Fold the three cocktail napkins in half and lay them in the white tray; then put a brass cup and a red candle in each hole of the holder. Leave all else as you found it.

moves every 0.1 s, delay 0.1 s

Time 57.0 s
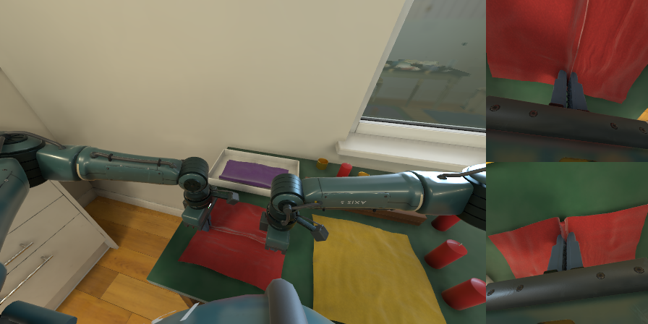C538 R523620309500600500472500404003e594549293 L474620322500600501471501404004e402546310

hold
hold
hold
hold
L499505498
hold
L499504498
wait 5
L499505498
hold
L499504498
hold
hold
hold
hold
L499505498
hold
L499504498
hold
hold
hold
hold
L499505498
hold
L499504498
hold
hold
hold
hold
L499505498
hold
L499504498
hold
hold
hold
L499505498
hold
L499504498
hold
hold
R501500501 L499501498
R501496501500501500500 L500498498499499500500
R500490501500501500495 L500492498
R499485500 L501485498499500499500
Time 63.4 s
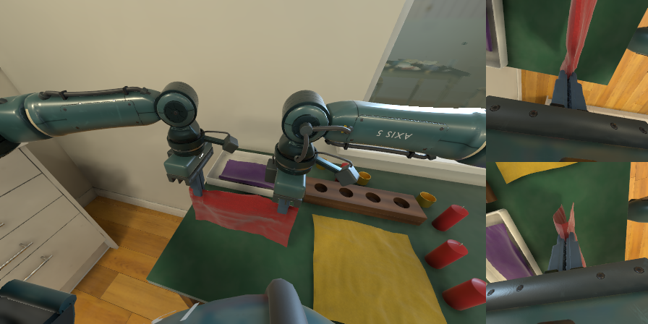C538 R523579311500600500471500404002e595528291 L475580323500600499472499404002e401529308

R500488501 L500487501
R500492500 L500492501
R500495500 L500496500
L500499500
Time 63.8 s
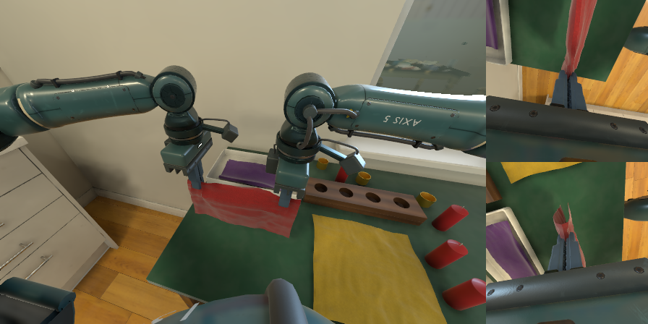C538 R523575311500600500471500404002e595526291 L475576323500600499472499404002e401527308

hold
hold
hold
hold
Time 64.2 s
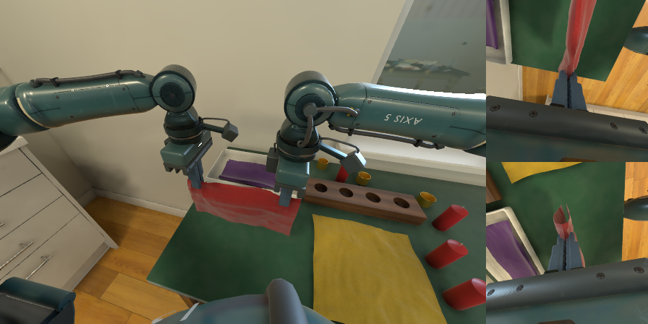C538 R523575311500600500471500404002e595526291 L475576324500600499472499404002e401527308

hold
hold
hold
hold
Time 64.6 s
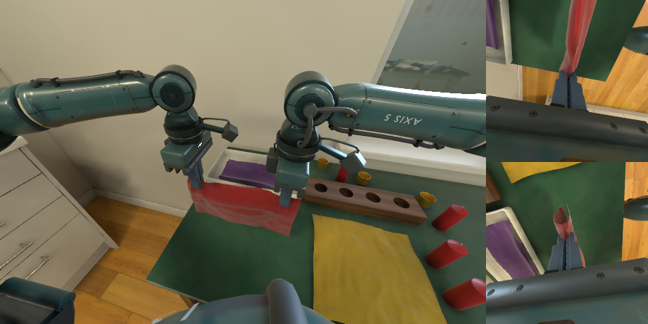C538 R523575311500600500471500404002e595526291 L475576323500600499472499404002e401527308

hold
R501500503 L501500502
R502500506 L501500505501500500500
R502500509501500499500 L502499510
R503499512503500499500 L503499513502500499500
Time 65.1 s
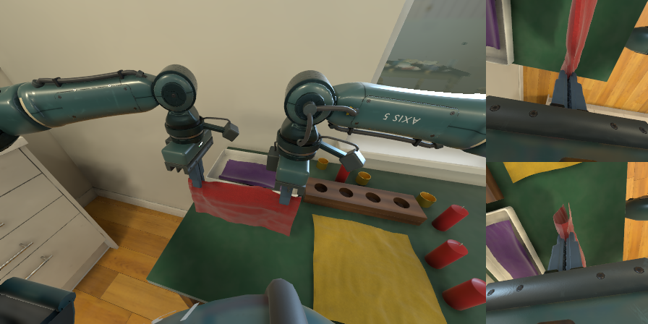C538 R523575313500600500471500404002e595527291 L475576325500600500472500404002e401527308

R503499516503499499500 L504499516503500499500
R505499519503500499500e499496500 L505499519504500499500
R505499523504500499500 L506498523504500499500
R506498526505500499500 L506498526504500499500
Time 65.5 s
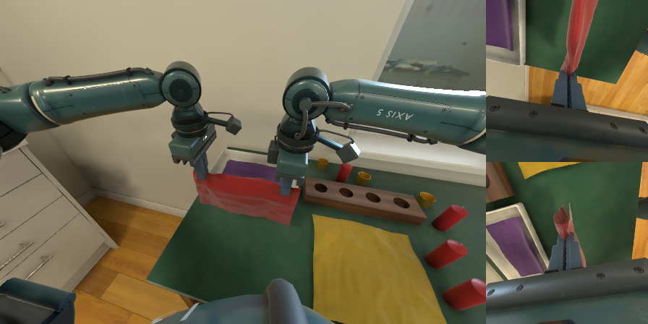C538 R525575320502600504471505404002e594526291 L477575332501600504472504404002e403527309

R506498527505499499500 L506498528505500498500
R506498528505500499500 L506498528505500498500
R506498527505500499500 L506498528505499499500e508496504
R506498527505500498500 L507498528505499499500
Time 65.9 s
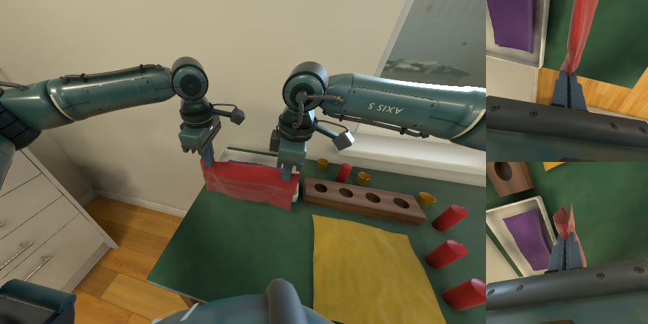C538 R528574333503599512472512405002e593525292 L480575345503599511473512405002e408527312

R506498528505499498500 L507498528505500498500
R506498528505499499500 L506498528505500498500
R507498528505500499500 L506498528505500499500
R506498527505500499500 L507498528505500499500
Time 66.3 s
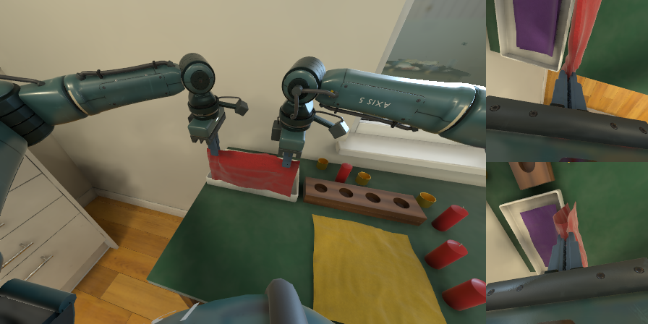C538 R530574343505598518473518406002e591525293 L482574355505598517473518405002e411527313

R506498527505500499500 L507498528505500498500
R506498528505500499500 L506498528506500498500
R506498528505500499500 L506498528505500499500
R506498528506500498500 L507498528505500499500
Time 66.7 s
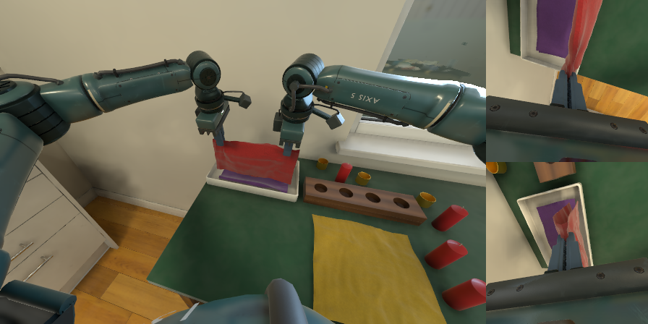C538 R533573356507597525473526407002e587525294 L485573369507597525473526407002e417528316

R506498528506500498500 L507498528505499499500e514498505
R506498527505499499500 L506498528505499498500e514497505
R506499527505499499500 L506498528505500498500
R507501527505500499500 L506500527505500499500
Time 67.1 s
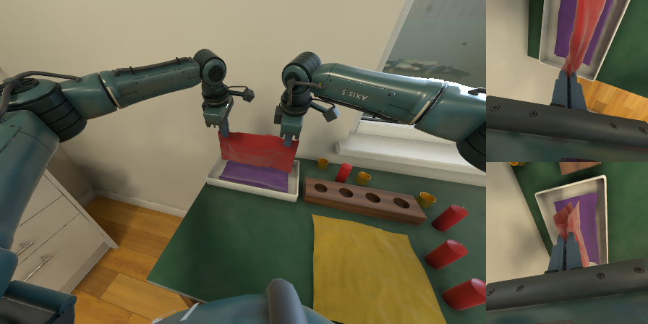C538 R536572367509594532475533409002e584526296 L488572380509594532474533409002e422527318

R506503527505500498500 L507503527506500499500
R507505526506500498500 L507504527506500498500
R506507525506500499500 L507507526506500498500
R507509524506500499500 L507509525506500498500
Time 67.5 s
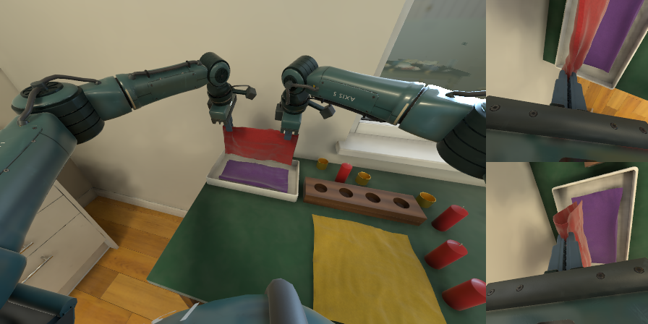C538 R539573377511592538476540412002e580527297 L490573390511592538475539412002e427529320

R505509522506500499500 L506510522506500498500
R505509519506500498500 L505508519506500499500
R504507516 L504507515505500499500
R503506513503500499500 L504506513503500499500
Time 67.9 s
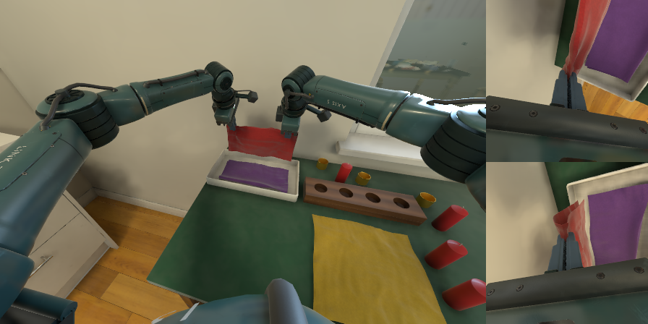C538 R541577386513588545477547415002e576531299 L493577400513588546476548415002e432533322

R502504509503500500500 L502505510502499499500
R502503506 L502503506502500499500
R502501503501500500500 L501501503
L500500501501500500500
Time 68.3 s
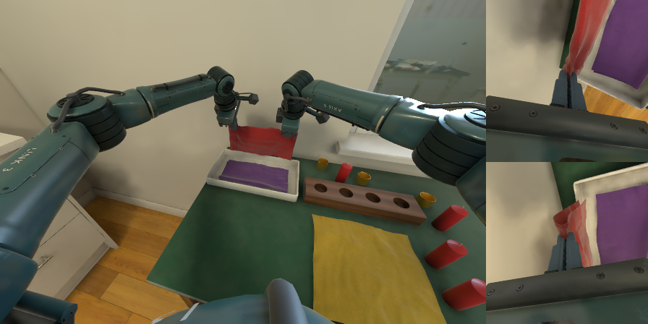C538 R542579389513587548477549416002e575532299 L494579403514587548476550417002e434534322

hold
hold
hold
hold
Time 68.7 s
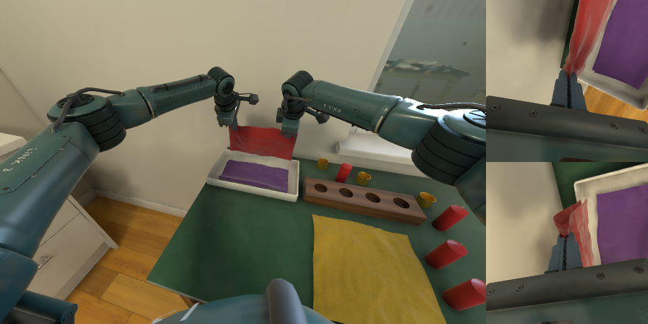C538 R542579389513587548477550416002e575532299 L494579403514586548476550417002e434534322

L500500500
hold
hold
R500503500 L500503500
R499505499 L500505499
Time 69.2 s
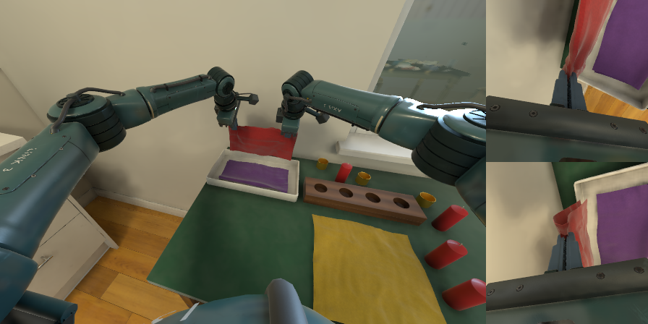C538 R542579389513587548477550416002e575532299 L494579403514586548476550417002e434534322

R499509498 L499509498
R499512497500501499500 L499512498499500500500e499500500
R500514498 L499514498e499501500
R500514498 L499513499e497505499
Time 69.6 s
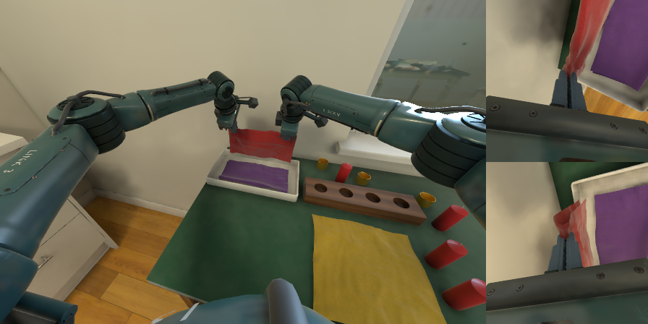C538 R541583388514587548476550417002e575534300 L493583402514587548476549416002e433535322

R500513498 L499513499
R499513498 L499513498
R499512497 L499512496
R499512495 L498512494
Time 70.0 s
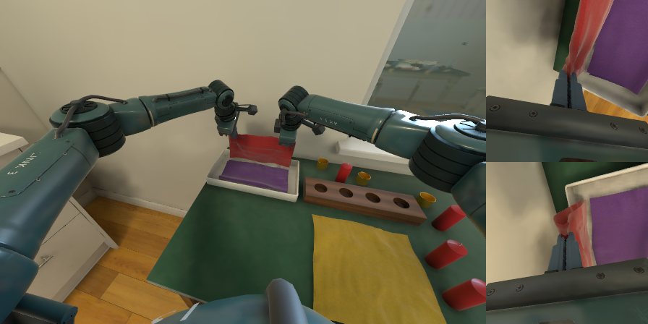C538 R541588388514587548476550417002e576536299 L493588401514587547476549416002e432538322

R498511492 L498511493
R498510491 L498510491
R497509491 L497509491
R498509491 L497509491
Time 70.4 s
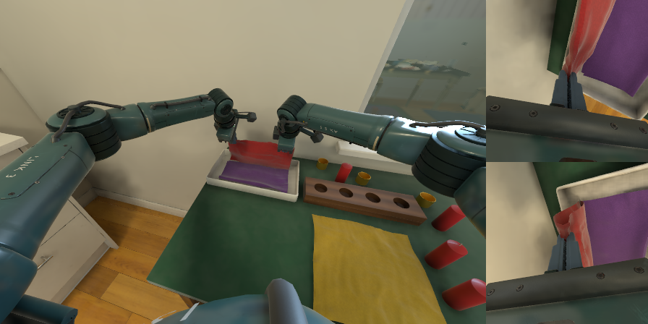C538 R541592385514587548477550417002e578537299 L492592398514587547476549416002e429539321

R497509490 L498509491
R497509490 L497509490
R497510490 L497509490
R498509491 L497509491
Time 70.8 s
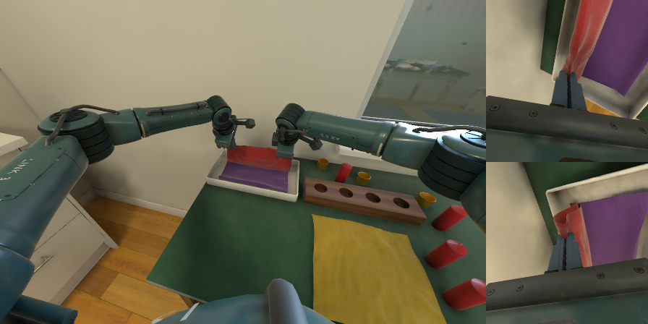C538 R539597380514587548477550417002e581539298 L491597394514587547476549416002e425541320

R499507493 L498507493
R499505495 L499505495
hold
hold
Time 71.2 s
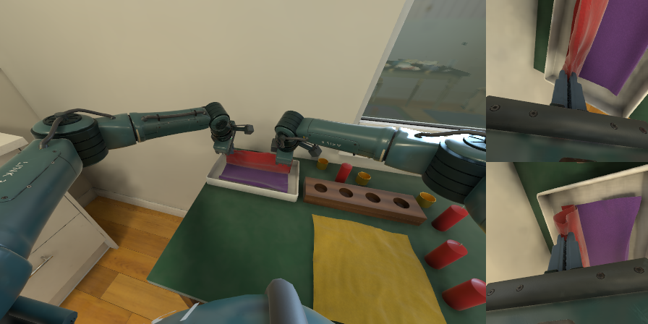C538 R539599378514587548477550416002e582540298 L490599391514587547476549416002e423542320

hold
hold
R499501498501500500500 L499501498
R498503496 L499503496501499500500
R498506493 L497506493
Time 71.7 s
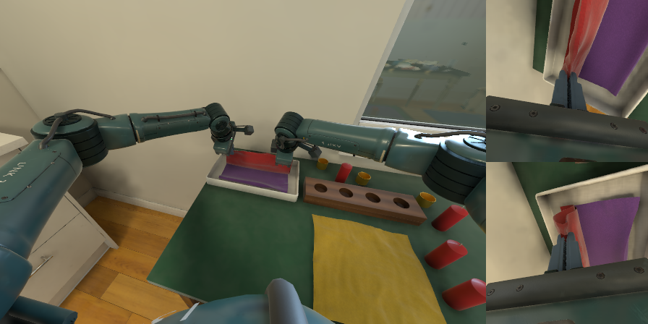C538 R538600377514586548476550417002e583540298 L490600391514587547476549416002e423542320

R498508491 L497508491
R498509489 L497510490
R497509489 L497510489e494501498
R497509489 L497509489e494500498
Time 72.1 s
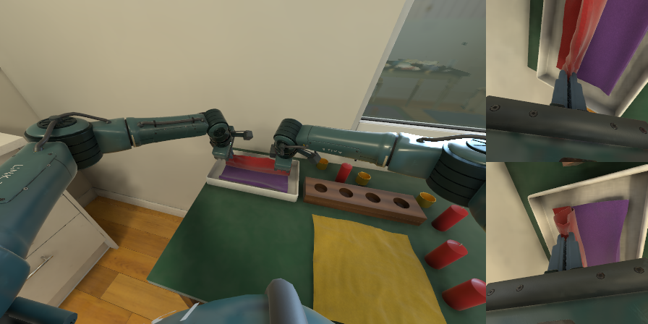C538 R537603373514586548476550417002e585541297 L489603387514587548477550417002e420543319

R497510489 L497508490e494499498
R498510490e504502499 L497509490e493503497
R498509490 L497509490
R497508490 L497510490
